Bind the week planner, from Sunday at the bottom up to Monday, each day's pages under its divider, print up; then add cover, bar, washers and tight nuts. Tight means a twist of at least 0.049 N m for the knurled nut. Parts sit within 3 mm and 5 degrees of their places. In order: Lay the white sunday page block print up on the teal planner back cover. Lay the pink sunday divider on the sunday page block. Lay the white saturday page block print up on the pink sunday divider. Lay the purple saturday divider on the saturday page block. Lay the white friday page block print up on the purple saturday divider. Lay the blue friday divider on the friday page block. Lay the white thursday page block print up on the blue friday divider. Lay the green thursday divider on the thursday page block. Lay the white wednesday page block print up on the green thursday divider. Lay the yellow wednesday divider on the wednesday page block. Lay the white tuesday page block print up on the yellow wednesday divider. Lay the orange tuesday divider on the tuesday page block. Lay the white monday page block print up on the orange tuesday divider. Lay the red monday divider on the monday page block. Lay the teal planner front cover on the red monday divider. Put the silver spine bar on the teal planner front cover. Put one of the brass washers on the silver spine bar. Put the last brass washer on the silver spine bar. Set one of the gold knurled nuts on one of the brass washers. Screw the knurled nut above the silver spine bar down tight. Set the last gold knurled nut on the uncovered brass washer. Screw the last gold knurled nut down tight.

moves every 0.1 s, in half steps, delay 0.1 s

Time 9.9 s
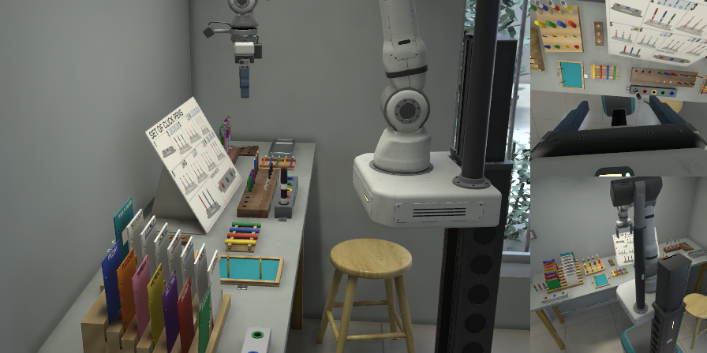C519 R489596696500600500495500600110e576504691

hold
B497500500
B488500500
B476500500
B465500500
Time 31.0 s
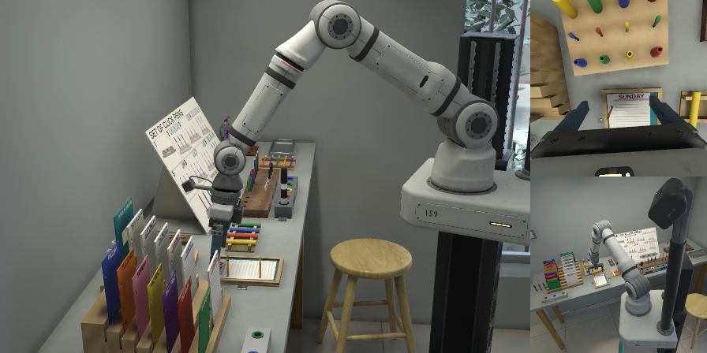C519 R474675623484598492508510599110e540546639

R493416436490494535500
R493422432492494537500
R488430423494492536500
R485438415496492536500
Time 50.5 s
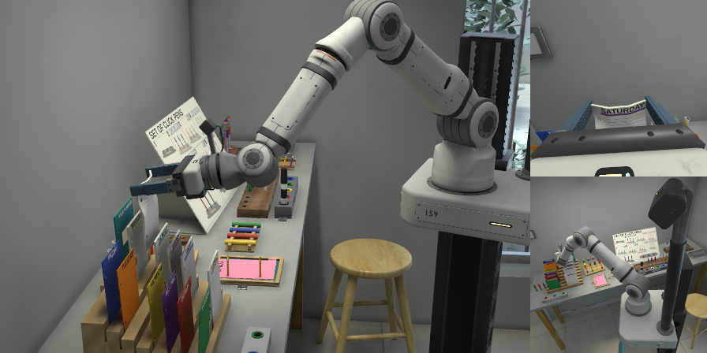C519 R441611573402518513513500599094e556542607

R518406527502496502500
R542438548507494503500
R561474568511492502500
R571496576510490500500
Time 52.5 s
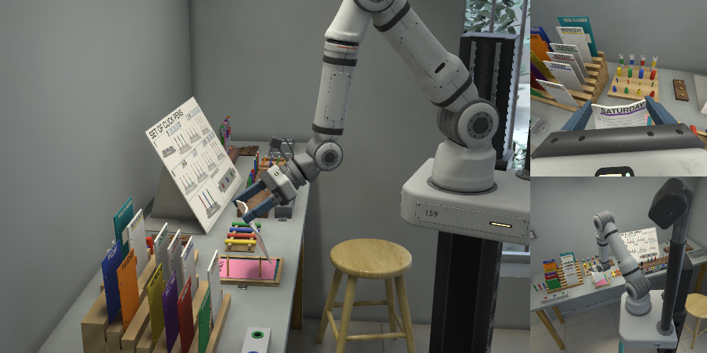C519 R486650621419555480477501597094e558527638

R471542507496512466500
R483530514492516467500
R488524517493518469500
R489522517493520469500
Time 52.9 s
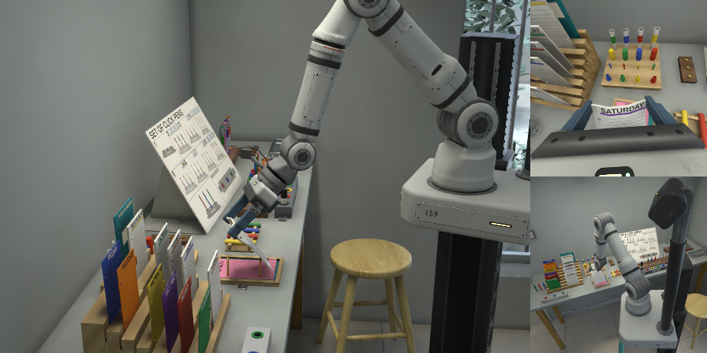C519 R480659623434574485487508599094e554530639

R492522518491522471500
R496520519493524471500
R498522519495524470500
R500522516496524472500
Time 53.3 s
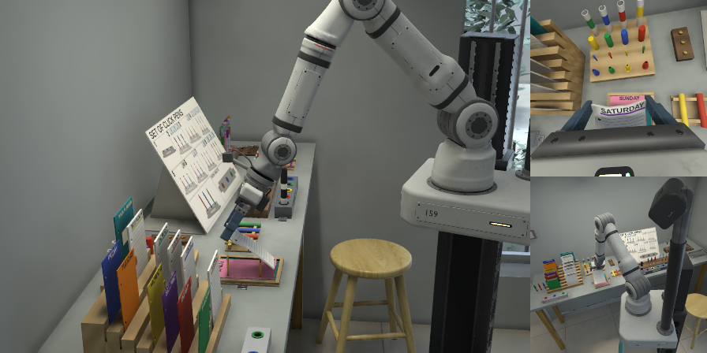C519 R479664626450586490506515599094e552531641

R502522518496524472500
R504520518498524472500
R506518517502522471500
R508518517503522470500
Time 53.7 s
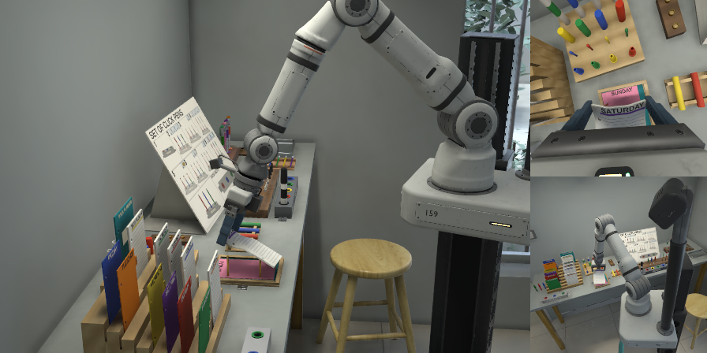C519 R479669630468595495526514596094e549534641

R510516516503522470500
R509514514504520474500
R507512511504518481500
R506508507503512485500
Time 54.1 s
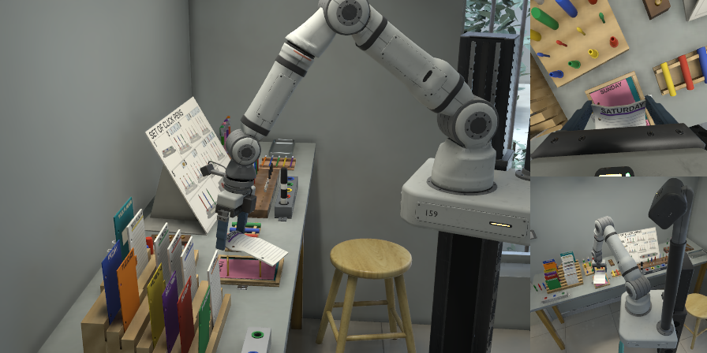C519 R481672633488599501543504590094e545539642

R503504503502508491500
hold
hold
hold
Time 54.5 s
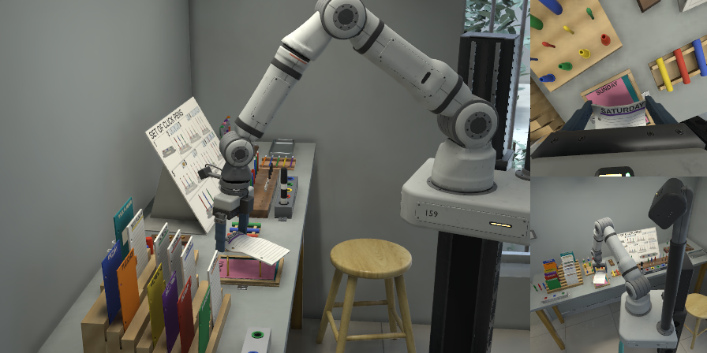C519 R482673634493600503547501588094e543541641

R497500497498496500500
R492502494496490501500
R487504489495482503500
R482504484491474504500
R479502480489472505500
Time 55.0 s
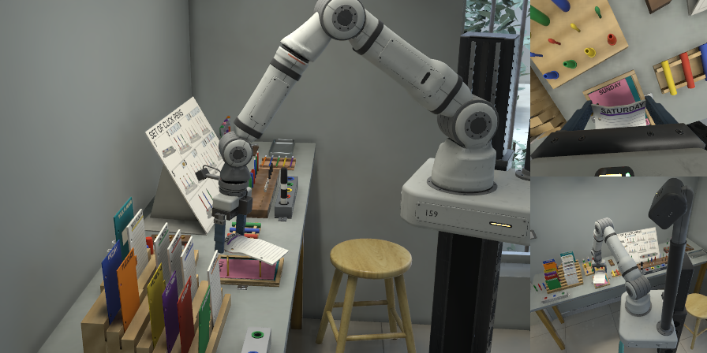C519 R480674632492600500541503591094e542542642

R479502480489474505500
R484504485491480504500
R490504490494486501500
R495504495495490497500
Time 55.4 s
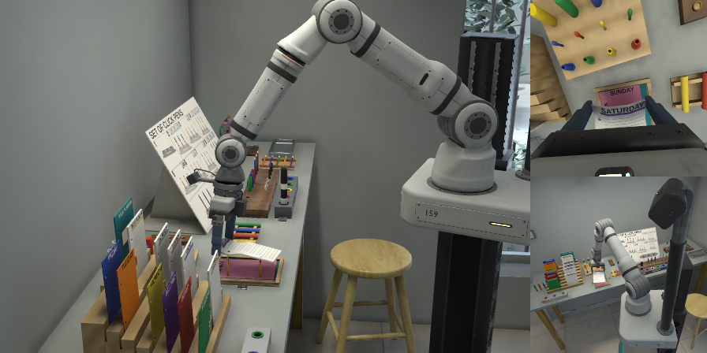C519 R476674628490599491523511597094e541544642

R497508497496490491500
R498514498497490486500
R498514498499492486500
R498510498500492492500
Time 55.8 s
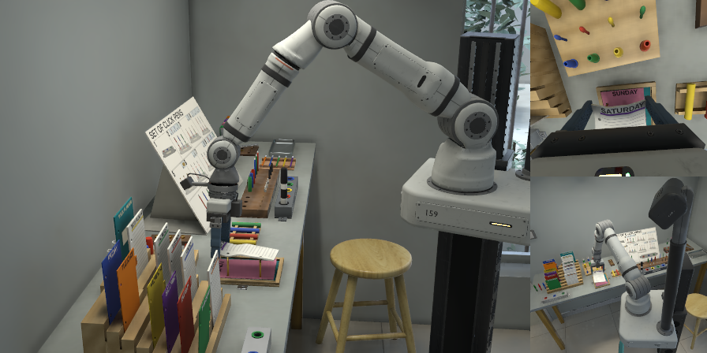C519 R475676628496599487516513598094e538547643

R498506498500492500500
R498502498499492506500
R498502498500492508500
R500506500502498508500
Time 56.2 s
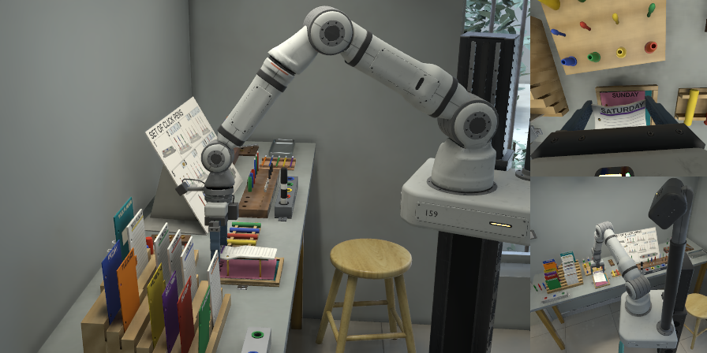C519 R475678627499599487510513599094e537550643

R500508500501502506500
R500510500501504504500
R502514502
R502516500
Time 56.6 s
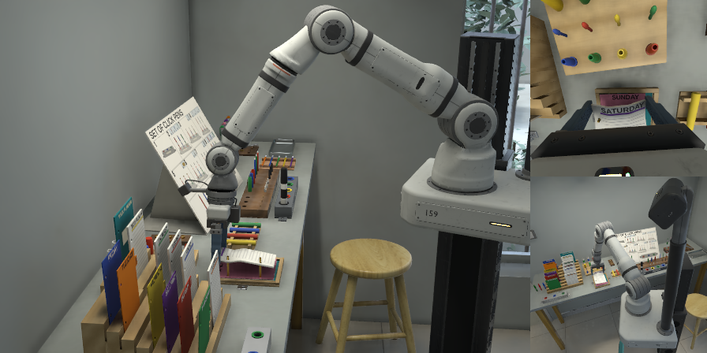C519 R475680627494599488509513599094e537549643

R500516500
R498512500500498500500
R500508500
hold
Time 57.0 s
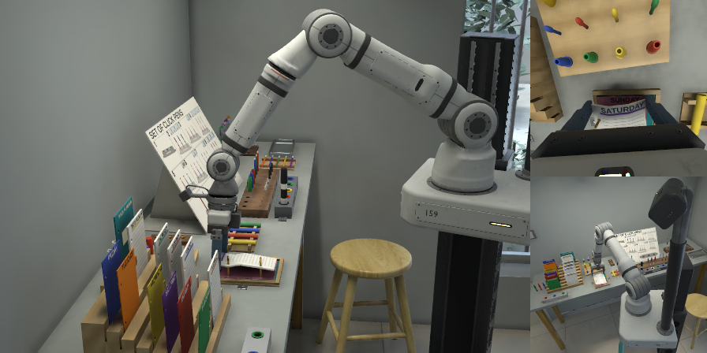C519 R475683627495599488509513599094e536551642

R500500500
hold
hold
R500500500500500500516
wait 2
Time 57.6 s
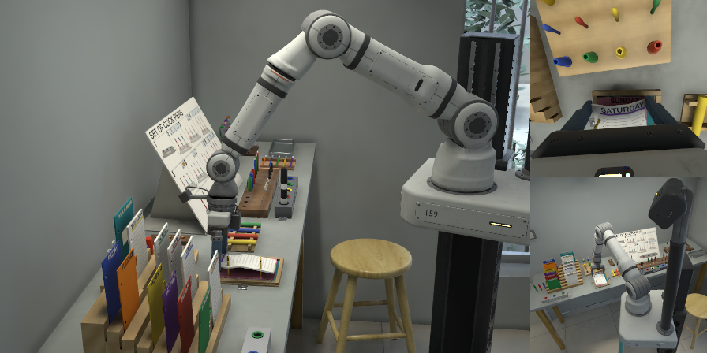C519 R475683627494599488509513599094e535552642

hold
hold
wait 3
R500498502
R501494504
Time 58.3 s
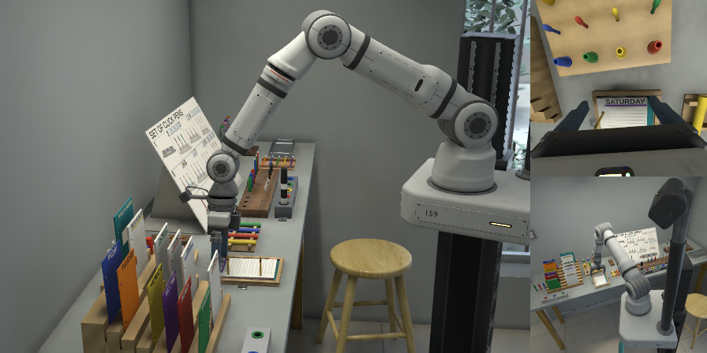C519 R475683627495599488509513599110e535552642

R500488498498500502500
R500480490498500509500
R501466477497500515500
R498448466497500521500
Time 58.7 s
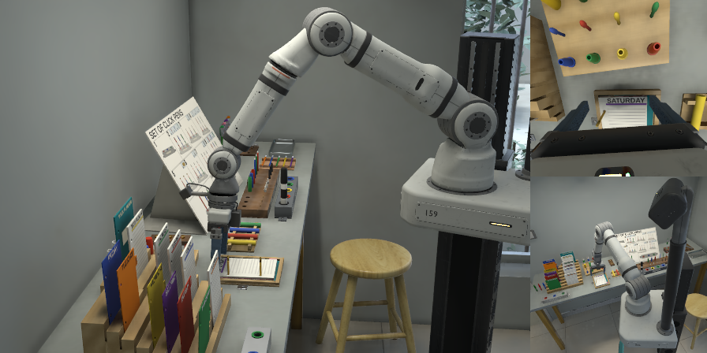C519 R475681627492599487508514599110e537550642

R498434453496500528500
R498426445495498534500
R496426437496498536500
R492430430498498535500
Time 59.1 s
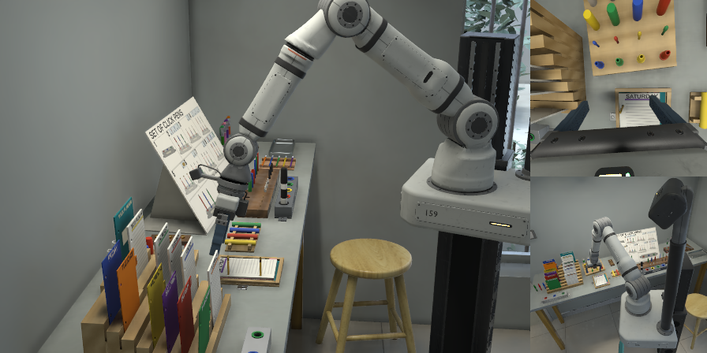C519 R474668617472595484505518598110e546538638

R490438420500496537500
R489442414502494536500
R487448409502496534500
R486454403504496534500
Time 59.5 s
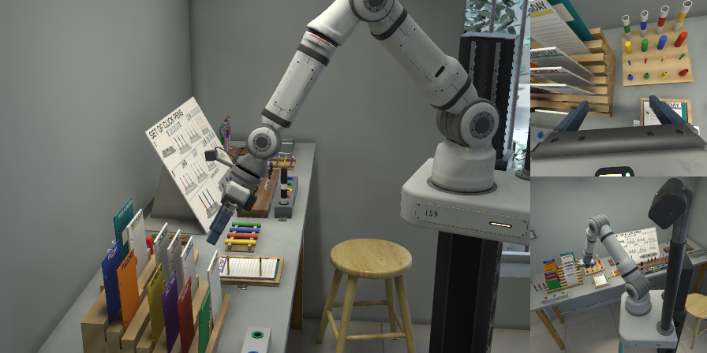C519 R472654601448584483497518598110e556530630

R485460401504496534500
R487462400504498534500
R487466400504500534500
R489470398506502534500
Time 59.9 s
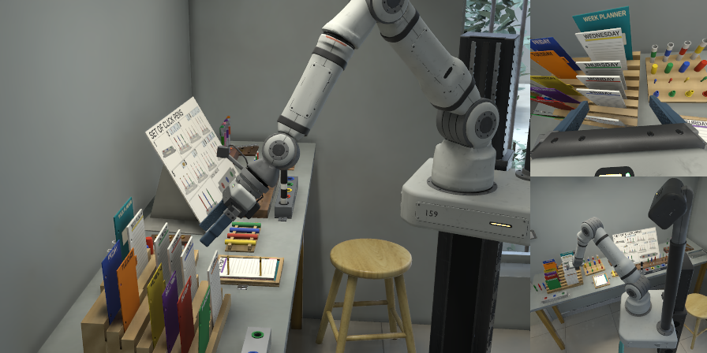C519 R469645580429569484491514599110e561531619

R491478397508504533500
R492486401508506535500
R493494405508510535500
R495500409508514533500
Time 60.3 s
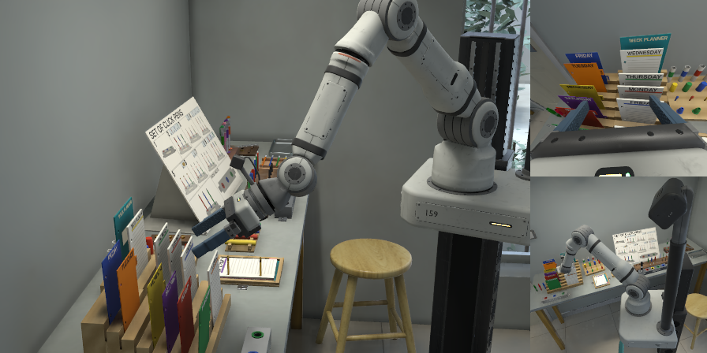C519 R467640558414550490491506599110e563539603

R496504413507516531500
R498510418505518530500
R499512433502518526500
R502512448501516520500
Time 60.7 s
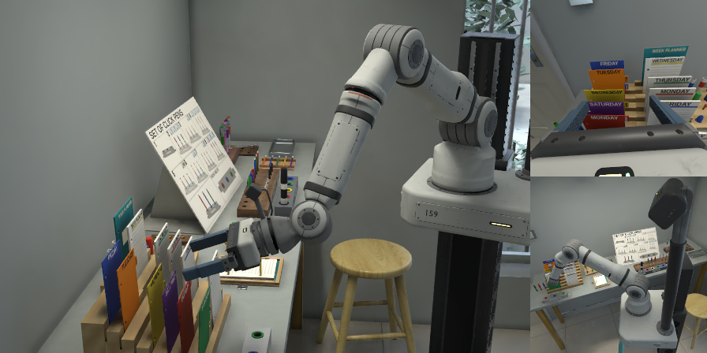C519 R466641539404529503503500600110e564556586

R503508467501510514500
R502506481500506508500
R500502492
R500500498500500502500
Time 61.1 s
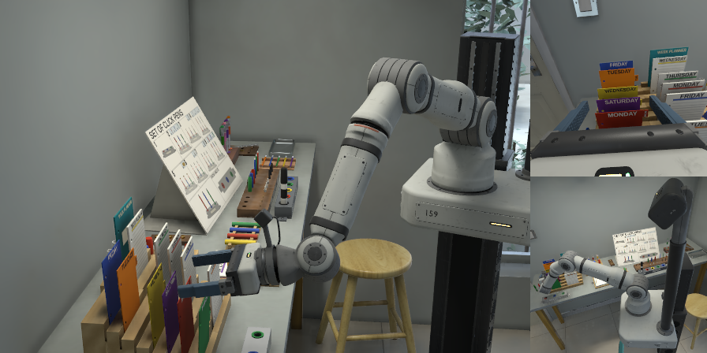C519 R467644531402518512512500599110e565568579

hold
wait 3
R500498500
hold
R500498500
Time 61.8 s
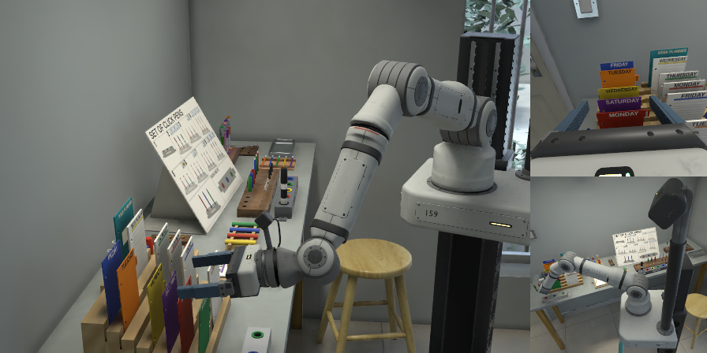C519 R467644531402517512512500599110e565569578

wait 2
R494504501
R488510503
R480518503
R472522504
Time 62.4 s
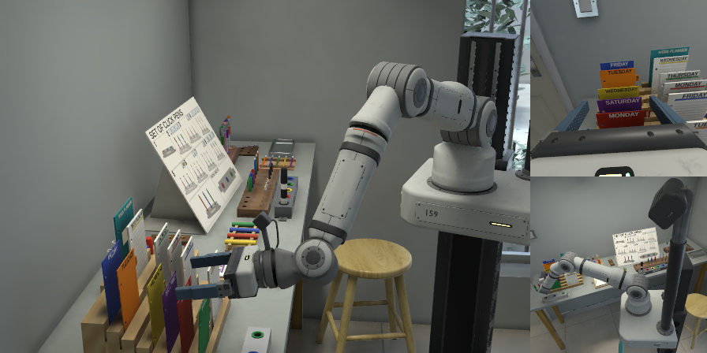C519 R466644531402517512512500599110e564570578

R468518505
R468510503
R474506504
R480504503
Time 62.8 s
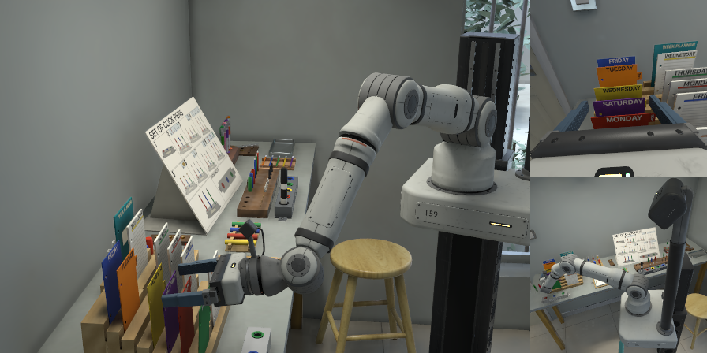C519 R459648532402517512512500599110e560575579

R490502502
hold
hold
R500498500500500500484
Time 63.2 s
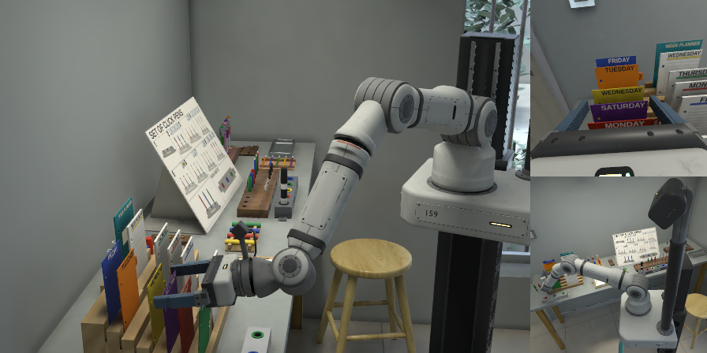C519 R457649532402517512512500599110e559577579

hold
hold
hold
hold
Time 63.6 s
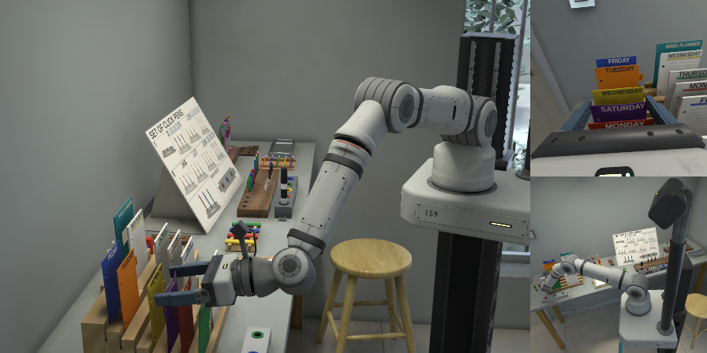C519 R456649532402517512512500599094e559577579

hold
hold
hold
R502500502
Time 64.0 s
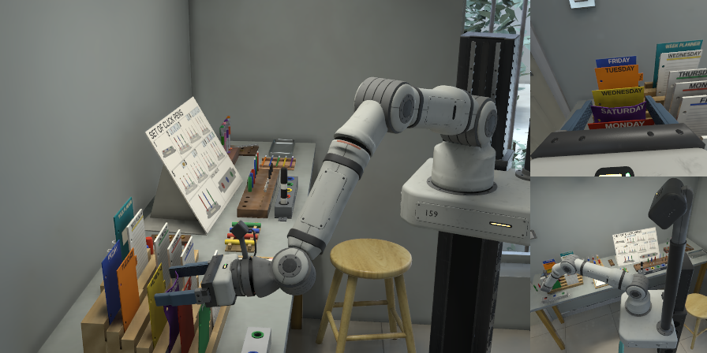C519 R456649532402517512512500599094e559577579

hold
R502500500
hold
hold
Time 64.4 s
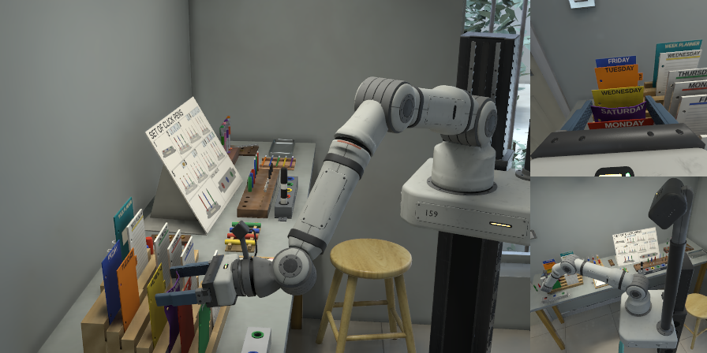C519 R457649532402517512512500599094e559577579

R500490500
R498476500
R498456500
R498438502
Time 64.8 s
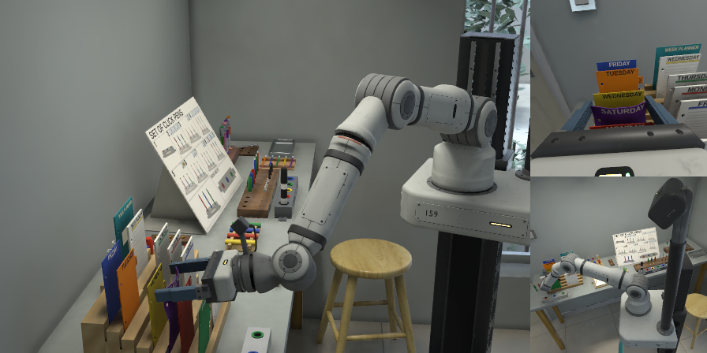C519 R457646532402517512512500599094e559575580

R498418502
R497402503
R496394501
R497394505502502500500
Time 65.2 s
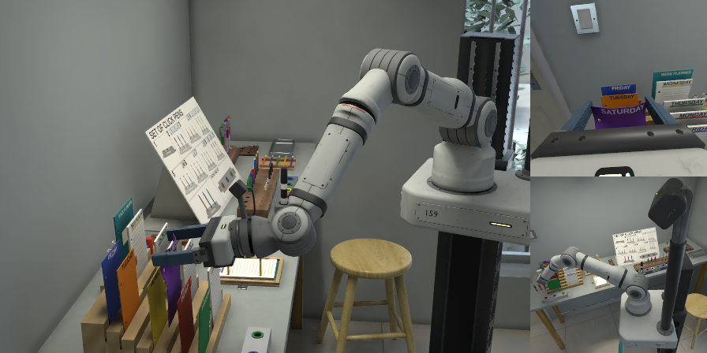C519 R456627532402517512512500599094e562564583

R504406526506500501500
R514424552508496500500
R525456581512492499500
R530486596515492501500
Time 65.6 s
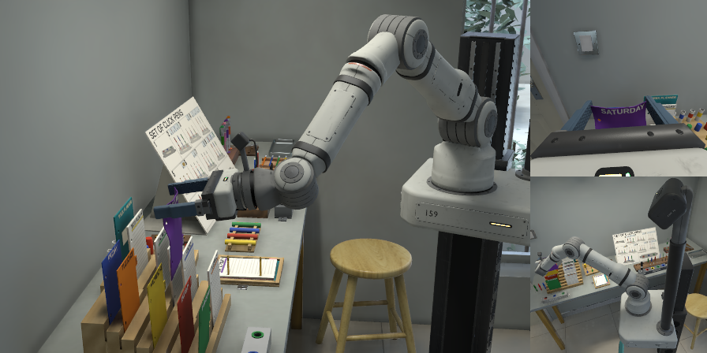C519 R458609540402517511510495599094e566549590

R533504599515492501500
R533508601512492499500
R536506603510492498500
R536508603507492496500
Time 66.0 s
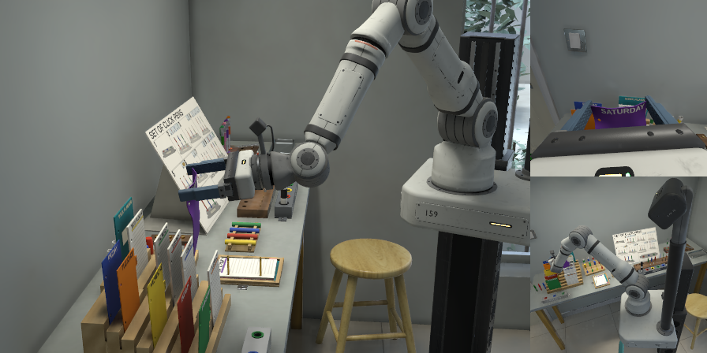C519 R465609561402516506503485599094e569534602

R533510601507492496500
R533514599505492495500
R533518597503492493500
R533526597501490494500
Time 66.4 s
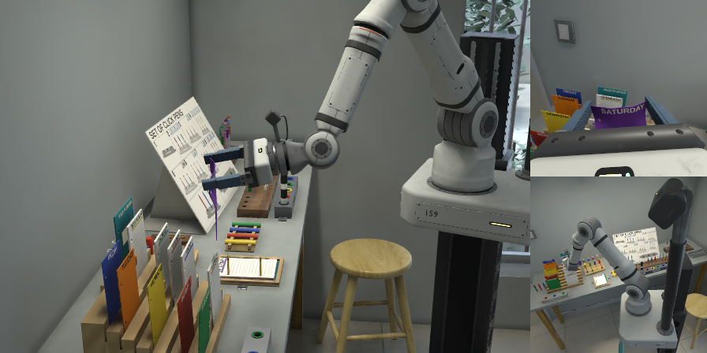C519 R472612583402519500496481598094e572525615

R532536593498490492500
R531546589495488489500
R532558585492488483500
R531566581488488482500
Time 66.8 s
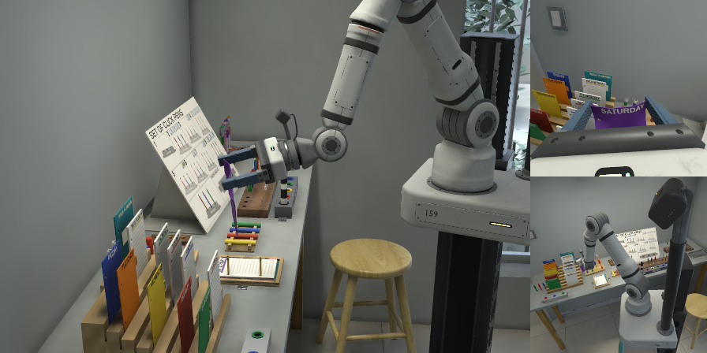C519 R479620603404526490486484598094e572520626

R530570577485488479500
R529574571484490477500
R527586553490494474500
R517594529499498469500
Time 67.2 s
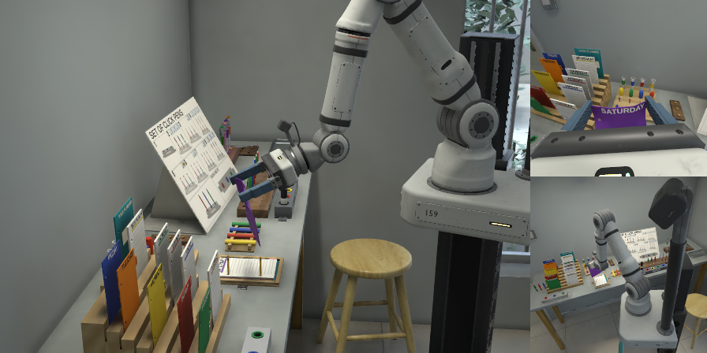C519 R486636619410540480477498597094e564522637

R491590506505500466500
R468574495506502464500
R465558500502506463500
R473542506496512466500
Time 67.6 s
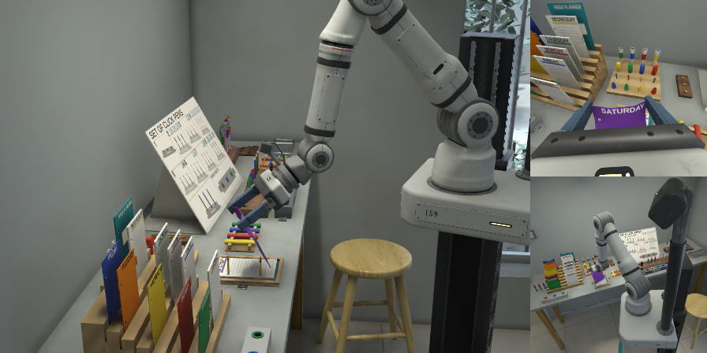C519 R483654620423561481477501597094e556528638

R482530512493516469500
R487524515491518469500
R490522519493520469500
R492522520493522469500
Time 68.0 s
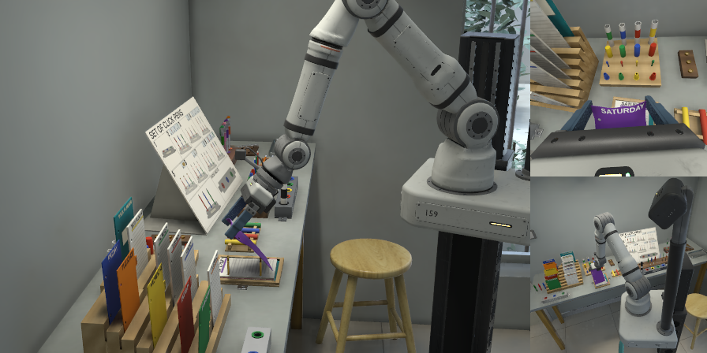C519 R479661623438577486491511599094e554530639

R496522519493524471500
R500522518494524473500
R502522516496522472500
R502520518497522470500
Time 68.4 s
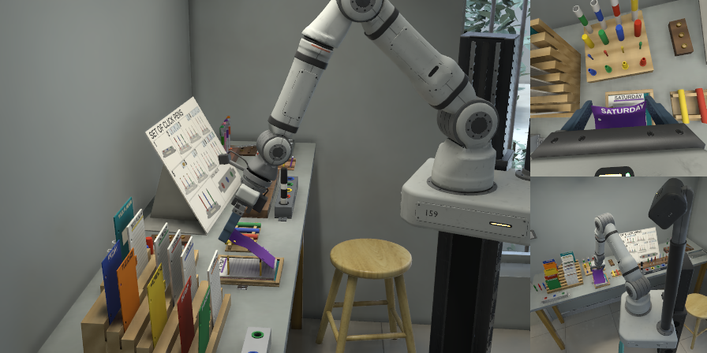C519 R479666627454588491511516598094e551532641

R504520518500524471500
R506520517500524471500
R508518517502524471500
R510516516503522470500
